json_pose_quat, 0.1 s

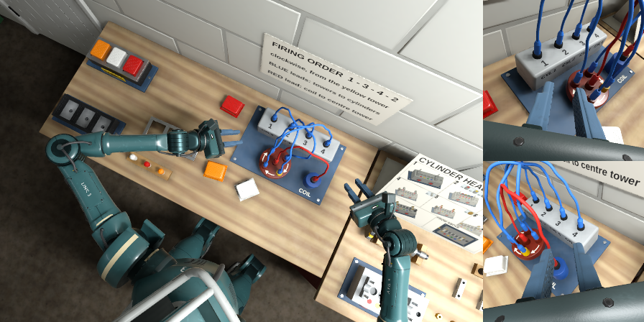R 580 -155 279, 38 70 -61, 88 -48 1, 25. L 493 217 200, 66 -51 -55, -61 -80 1, 25. Base. Camera 305 39 1236, 13 11 -99, 63 -78 -1
{"right": {"position": [0.580, -0.155, 0.279], "rotation": [0.223, -0.769, -0.461, -0.383], "gripper": 0.025}, "left": {"position": [0.493, 0.217, 0.200], "rotation": [0.157, 0.835, -0.278, 0.448], "gripper": 0.025}, "base": [0.000, 0.000, 0.000]}

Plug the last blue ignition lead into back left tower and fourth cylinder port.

{"right": {"position": [0.576, -0.186, 0.259], "rotation": [0.252, -0.751, -0.446, -0.418]}, "left": {"position": [0.481, 0.244, 0.223], "rotation": [0.165, 0.820, -0.274, 0.474]}}
